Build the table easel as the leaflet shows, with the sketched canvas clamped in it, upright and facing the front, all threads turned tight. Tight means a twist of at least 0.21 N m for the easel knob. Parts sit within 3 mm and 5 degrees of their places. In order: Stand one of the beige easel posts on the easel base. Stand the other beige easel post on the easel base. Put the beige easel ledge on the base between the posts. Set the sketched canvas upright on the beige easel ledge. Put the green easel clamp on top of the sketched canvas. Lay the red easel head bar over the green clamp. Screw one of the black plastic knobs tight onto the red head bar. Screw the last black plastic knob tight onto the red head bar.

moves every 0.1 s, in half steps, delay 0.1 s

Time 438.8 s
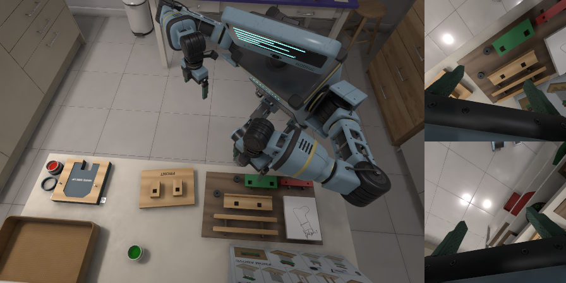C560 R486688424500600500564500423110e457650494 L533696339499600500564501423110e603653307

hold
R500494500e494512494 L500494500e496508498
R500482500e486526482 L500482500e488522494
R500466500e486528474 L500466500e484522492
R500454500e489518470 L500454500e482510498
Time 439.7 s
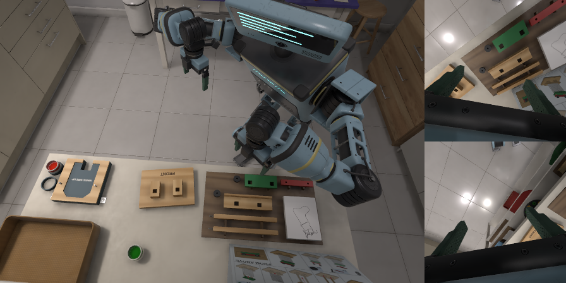C560 R487675424499600500565500424110e454654486 L533682339499600500564501423110e598656306

R500468500e502480494 L500470500e492488504
R500472500e502476500 L500472500e492492504
R500468500e504468504 L500468500e492488506
R500474498500502498500e504466508 L500476500e494488506
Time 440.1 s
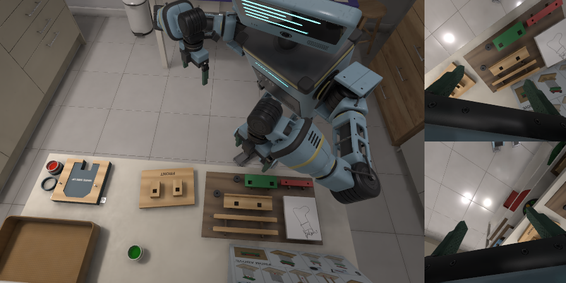C560 R487667424499600500565500424110e454650485 L533675339499600499564500423110e597653307

L500492500502500498500e496498504
R498502500 L500502500
hold
hold
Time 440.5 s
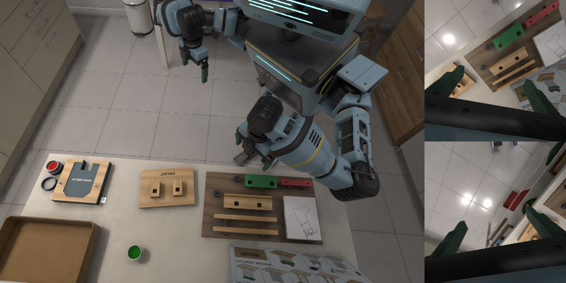C560 R486666424501600500564500423110e455646486 L533673339500600501564501423110e596652308

hold
R488482508484474502500e503488544 L506512502504478494460e512480498
R474466516468448503500e508486584 L514526504506452488460e526462496
R472462521460436507500e510504594 L518534504506436482460e528450497
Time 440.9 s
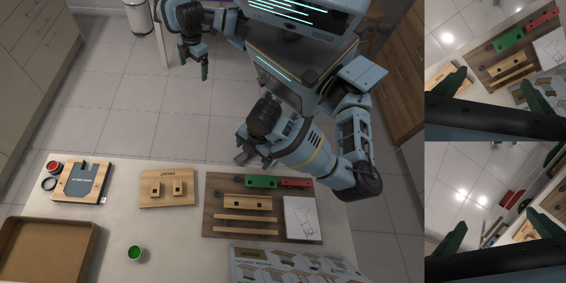C560 R485663425500600492573495432110e455645489 L534675339503600502573500431093e597651308

R474464516458434511500e512522586 L518542500504424478460e522446500
R474466512458436517500e518526582 L514548488500416476464e512464504
R474464512458438521500e522524582 L510552478493410472500e496490500
R474464516460444525500e528522581 L501556468487410472500e484506500
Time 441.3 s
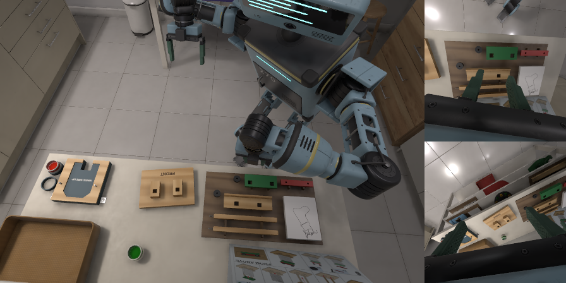C560 R478654429503591458598490484110e459649513 L538686337519598510598482491036e601641308

R474466516464452525500e529516571 L497562460479412472500
R484476510478472516500 L495564448474412475500
L495568438468412475500
L499568428462414477500
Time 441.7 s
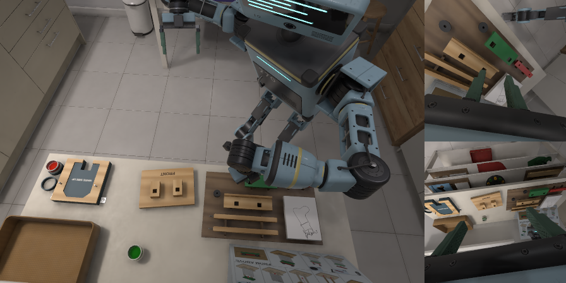C560 R475649432503583444600501507110e464651523 L537700326532594509576469557036e596645308

L501566426458418477500
L505558426456424479500
L507548430456434483500
L509540438460446485500e474508508
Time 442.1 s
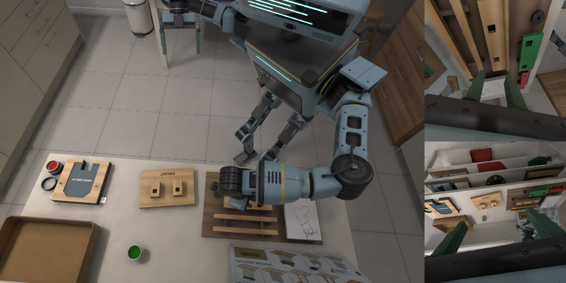C560 R475649431503583444600501506110e464651523 L537713310543590501527486595036e590649310

L509530448468456489500
L503516470480474494500
hold
L500500500
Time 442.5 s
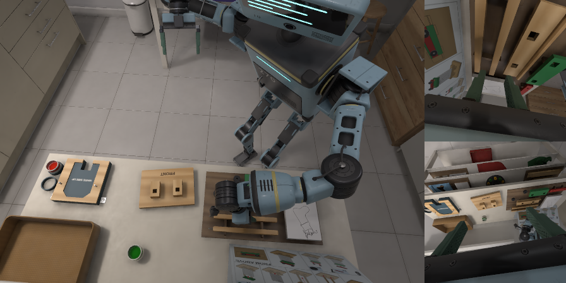C560 R475649431503583444600501506110e463651523 L538718303548588497506500600036e587650311

L500498500500502500500
L500504500
L504536500498502498500
L508570500
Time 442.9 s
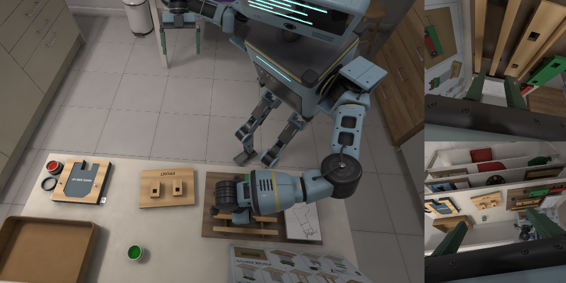C560 R475649431503583444600501506110e463651523 L539719303548588497507500600036e587650311

L508578500
L504568500
L502552500
L500534500
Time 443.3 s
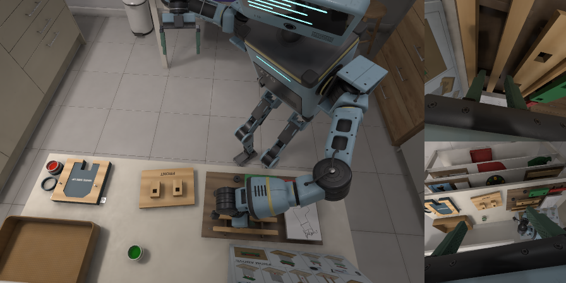C560 R475650431503583444600501506110e463651523 L540735303549587496507501600036e585658312

L500518500
hold
hold
hold
L500500500500500500473
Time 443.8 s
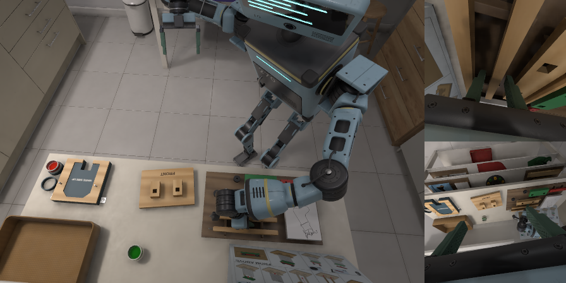C560 R475649431503583444600501506110e463651523 L540738303549587496507501600036e584661312

hold
hold
hold
hold
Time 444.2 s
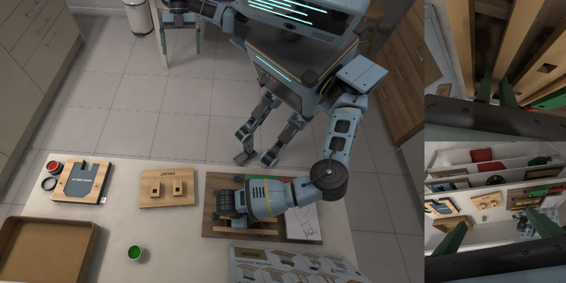C560 R475649431503583444600501506110e463651523 L540738303549587496507501600015e584661312

hold
L500478502
L500442502
L484414508500500502500
L460402525500500508500e492446504
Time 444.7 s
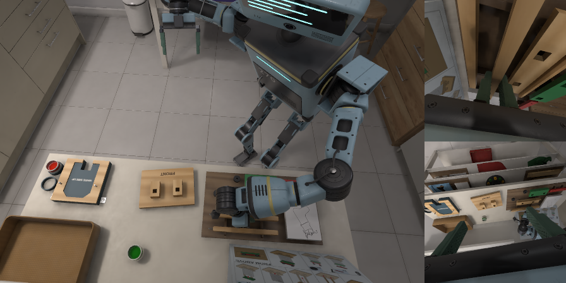C560 R475649431503583444600501506110e463651523 L539727304548588496507501600015e586655311

L435408541496500524500
R498500502 L417422550495498544500
L411440552495496556500
L409446550497496562500
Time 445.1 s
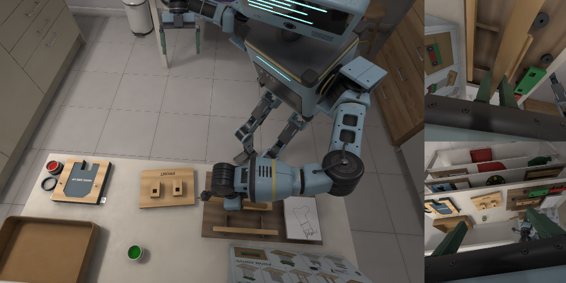C560 R475650432503583444600500506110e464651523 L525711313527596494506505600015e586647312

L411454550497496566500
L413460548497496566500
L411466548497496564500e518502494
L409470548499496566500e510508496
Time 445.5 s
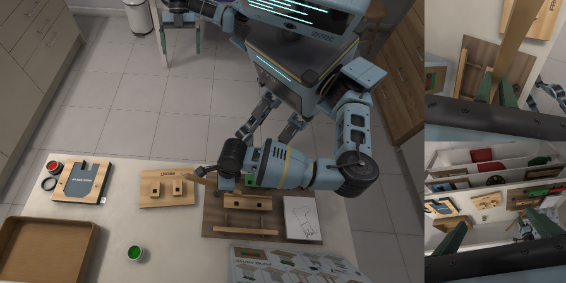C560 R475649431503583444600501506110e464651523 L506701324480598492499508600015e592644310

L407476550499496566500e506520496
L405480552501498566500e496532498
L401486556501498564500
L395492560501498564500
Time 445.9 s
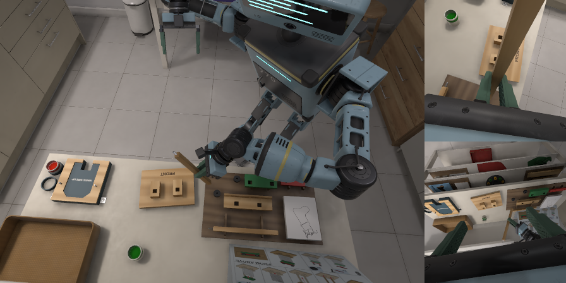C560 R475649431503583444600501506110e464651523 L483695337433574492493505600015e590650310

L391502556501500556500
L387516536503502538500
L400528510500500522500e433546537
L426536483
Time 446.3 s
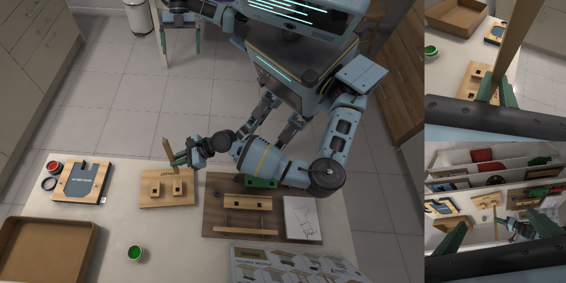C560 R475649431503583444600501506110e464651523 L461697345415552494493500600015e577663316

L457532473
L484520480500500500500
hold
R500500500 L500502498
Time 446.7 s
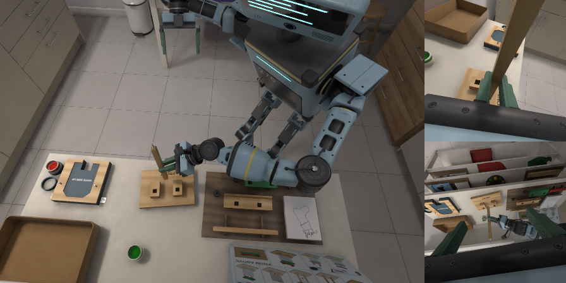C560 R475649431503583444600501506110e464651523 L455701342414550493492500600015e574665318

hold
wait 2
L500502498
hold
hold
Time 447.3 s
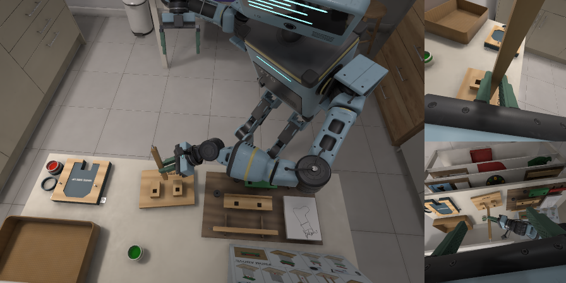C560 R475649431503583444600501506110e464651523 L455702342414550493492500600015e574665318

hold
L480502480502502502500
L459504459
L453506451502502502500e468486519
L457508459502502502500e472484519
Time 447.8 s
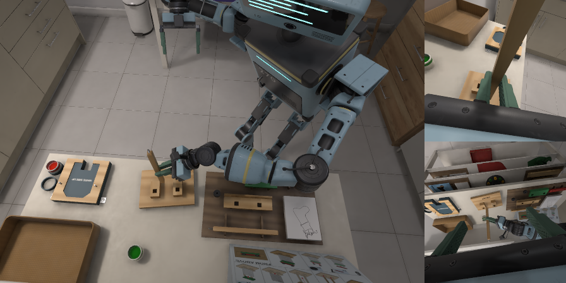C560 R475649431503583444600501506110e464651523 L449703336413550495493499600015e570664321

L473516473e480498514
L488522486e490510510
L496514494500500502500e496508504
hold
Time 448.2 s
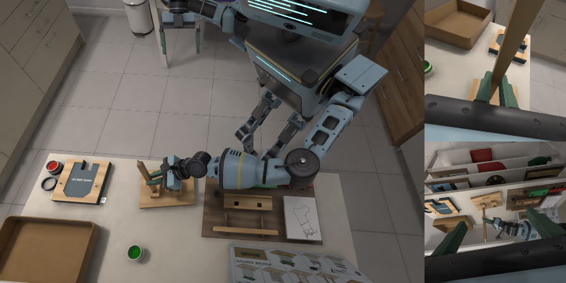C560 R475649431503583444600501506110e463651523 L444706331413549496494498600015e567664323

hold
hold
hold
hold
hold
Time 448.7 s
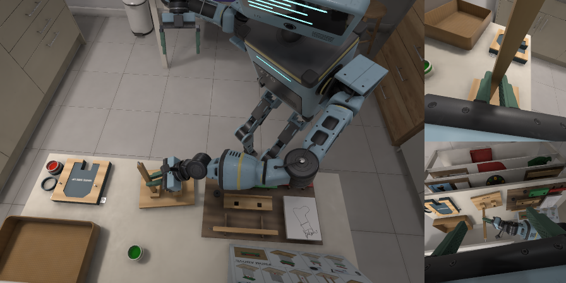C560 R475649431503583444600501506110e463651523 L444706331413549496494498600015e567664323

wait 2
L500502500500500498500
L500506500
L500510502
L500512502
L500510500
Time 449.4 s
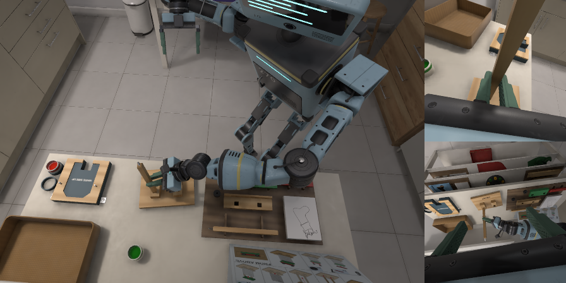C560 R475649431503583444600501506110e463651523 L444708331413550496494498600015e567665323

L500510500
L500512500
L500512500
L500512500
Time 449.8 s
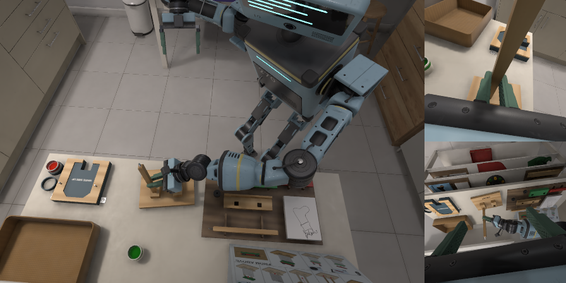C560 R475649431503583444600501506110e463651523 L444710331413549496494498600015e567667324

L500512500
L500512502
L500510502
L500510500
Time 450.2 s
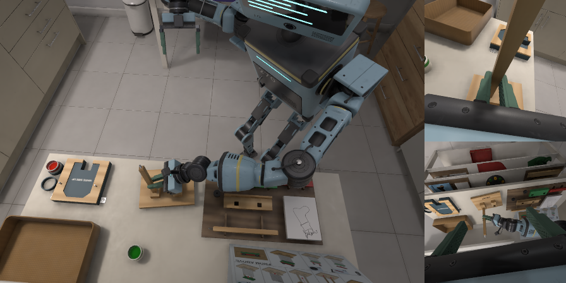C560 R475649431503583444600501506110e463651523 L444713331413549496494498600015e567669324

L500512500
L500512500
L500512500
L500512500
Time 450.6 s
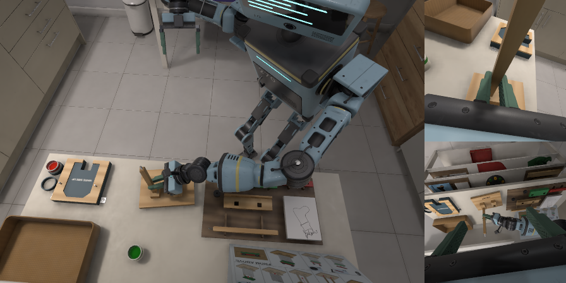C560 R475649431503583444600501506110e463651523 L444715331413549496494498600015e566670325

L500512500
L500510500
L500510500
L500512500
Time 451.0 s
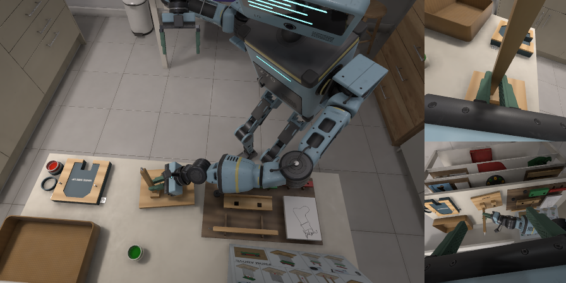C560 R475649431503583444600501506110e463651523 L444718331413549496494498600015e566672325

L500510500
hold
hold
L500502500
hold
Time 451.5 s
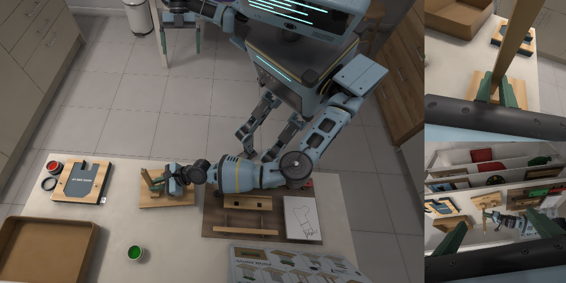C560 R475649431503583444600501506110e464651523 L444718331413549496494498600015e566673325

hold
hold
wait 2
L500502502500500500521
hold
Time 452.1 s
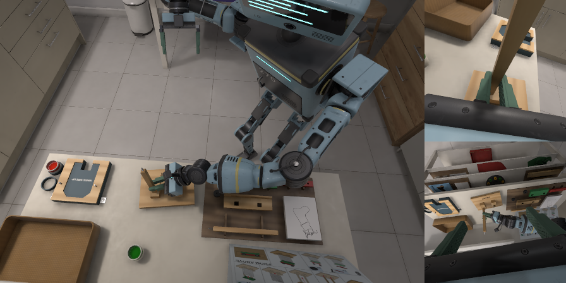C560 R475649431503583444600501506110e463651523 L444718331413549496494498600015e566673325

hold
hold
L518492500
L552482503
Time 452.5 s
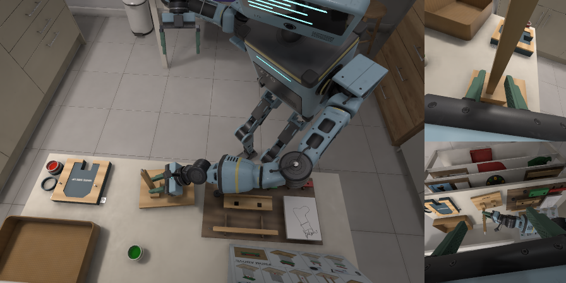C560 R475649431503583444600501506110e464651523 L445718331413549496494498600036e568673324

L578478505494502492500
L588482506482502478500
L580490508471506463500e523432474
L566502509463510449500e488414494
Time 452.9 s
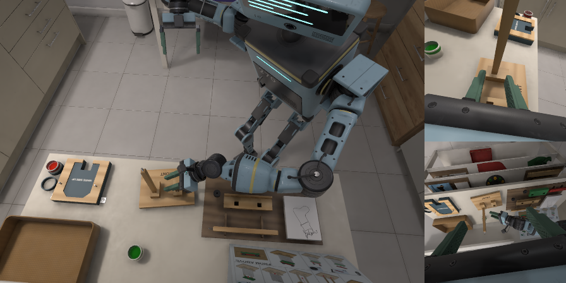C560 R475649431503583444600501506110e464651523 L463715332421560491497511599036e579666316

L556506507459514441500e468412511
L552510507461518437500
L550508507465520433500
L550508507469522433500
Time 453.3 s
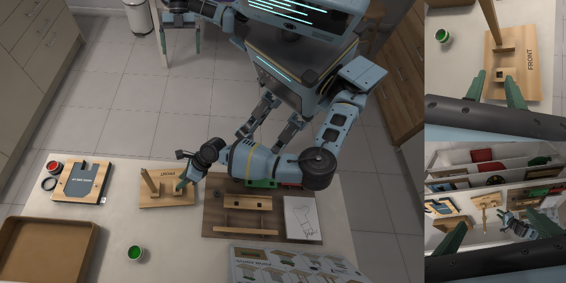C560 R475649431503583444600501506110e463651523 L474717333451584477520537591036e571651320

L550506507475524432500
L550504507479524430500
L550502507485524428500
L552502509491526428500
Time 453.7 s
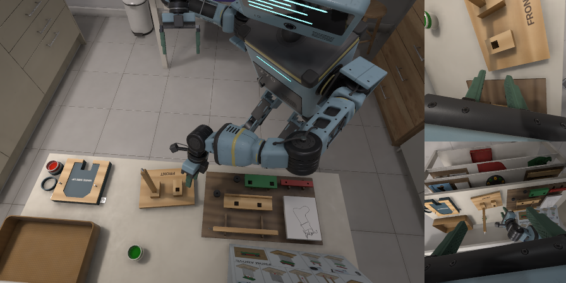C560 R475649431503583444600501506110e463651523 L485718334492594466554533578036e560646329

L558502511495526428500
L562502513499524430500
L548500511503518446500
L524500506501508472500
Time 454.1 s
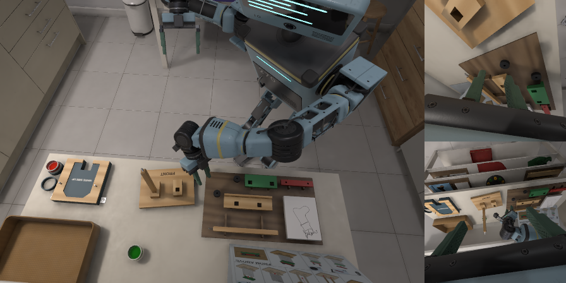C560 R475649431503583444600501506110e463651523 L497718336530588462576502565036e552648338

hold
L500500500500500500500
L500500500
hold
